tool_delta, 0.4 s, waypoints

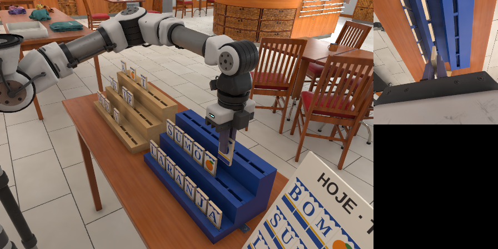R 107 378 511, 0 100 0, 82 0 57, 7. Base. Camera 592, 1 52 85, 100 -2 0

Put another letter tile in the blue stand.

R500500545501500500493 B501500500
